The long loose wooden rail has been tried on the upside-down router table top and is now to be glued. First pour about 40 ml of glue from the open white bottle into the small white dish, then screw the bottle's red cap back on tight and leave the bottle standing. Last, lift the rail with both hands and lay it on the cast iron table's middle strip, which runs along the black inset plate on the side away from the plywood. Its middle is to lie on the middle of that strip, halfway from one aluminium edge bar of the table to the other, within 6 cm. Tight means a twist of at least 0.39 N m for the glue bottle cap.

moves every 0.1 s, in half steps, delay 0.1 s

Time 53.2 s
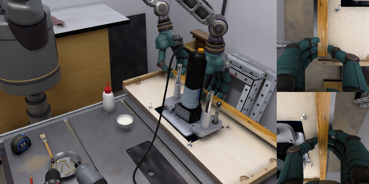C534 R587690523504600499585497553035t500467731i537530735m500530734r463530734e490541540 L552691579525590464415502447035t500532730i537475732m500468734r463469734e440548634

R496488500 L496496500t500485496m500512497r500510497
R497480499 L496488500
R498472501 L494478501
R496466500 L494472501
R496468500 L495474503t500487496i500503499
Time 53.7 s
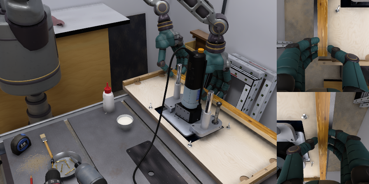C534 R587688523504600499585497553035t500467731i537530735m500530734r463530734e489539540 L552689579525590464415502447035t500531730i537475732m500468734r463468734e440546635

R496472500 L496480502t500489497i500502500m500510498r500509498
R497482499 L496488502t500488496i500502499m500511497
R497488499
Lt500489496r500509497
Lm500510497
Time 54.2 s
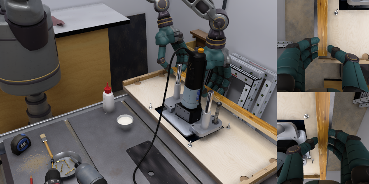C534 R587684523504600498585497553035t500467731i537530735m500530734r463530734e488536540 L552685579525590464415502447036t500532731i537475732m500468734r463468735e439543635

L496496502
hold
Le503522510
Rt500520493 Le503526523
Le505530529
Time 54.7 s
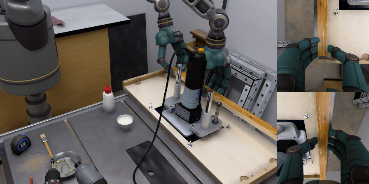C534 R587684523504600498585497553035t500467731i537530735m500530734r463530734e488536540 L552685579525590464415502447036t500532730i537475732m500468734r463469735e440544638

R496490502 L497496504e502530529
Le503532526
Le503534526
R497492499 Le502534529
L496496502e501536527
